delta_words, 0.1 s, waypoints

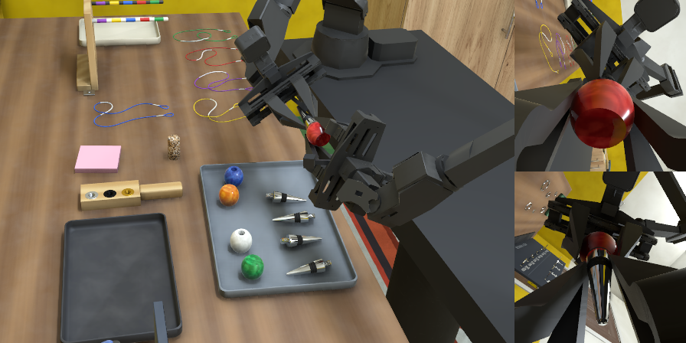R 107 500 848, 38 3 -93, 78 -54 30, 18. L 122 506 825, -35 3 94, 36 -92 16, 29. Camera 694, 4 58 81, 100 -6 0

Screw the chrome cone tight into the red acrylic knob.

R left 1 down 1 near 1 tipaway 19 cw 2 tipright 47 close 4 L left 3 down 2 near 2 tipnear 19 cw 1 tipleft 47 close 3
